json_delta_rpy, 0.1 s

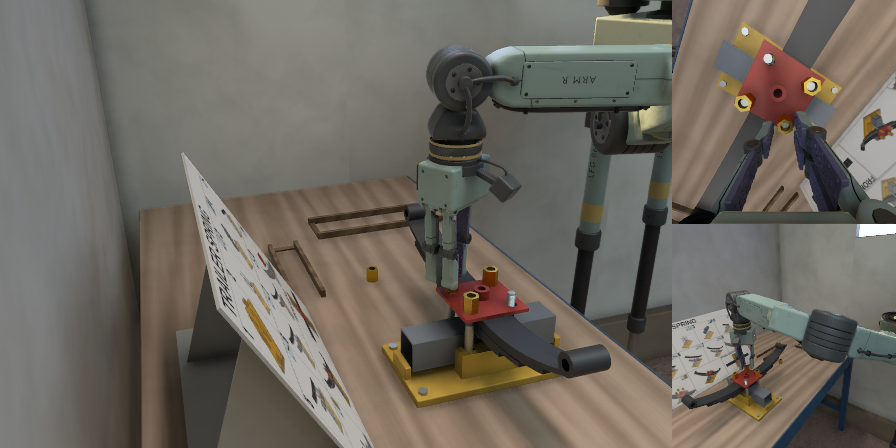R 747 108 134, 1 0 -100, 97 24 1, 26. Base. Camera 1268 666 515, -49 -78 -39, -84 54 -3

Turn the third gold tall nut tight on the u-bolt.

{"arm": {"position": {"x": -0.3, "y": -0.6, "z": -0.1}, "rotation": {"roll": 0.0, "pitch": 0.2, "yaw": 0.3}, "grip": 0.07}}
